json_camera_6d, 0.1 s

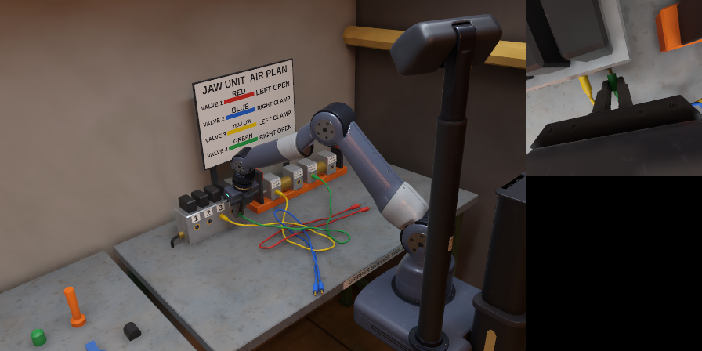R -84 124 1605, -14 76 64, 77 -32 54, 14. Base. Camera 868, -7 -90 -43
{"arm": {"position": [-0.084, 0.124, 1.605], "rotation": [-0.618, -0.570, 0.542, 0.774, -0.322, 0.545], "gripper": 0.014}, "base": [0.000, 0.000, 0.000]}

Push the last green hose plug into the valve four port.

{"arm": {"position": [-0.086, 0.123, 1.606], "rotation": [-0.616, -0.573, 0.541, 0.775, -0.321, 0.544], "gripper": 0.000}, "base": [0.000, 0.000, 0.000]}
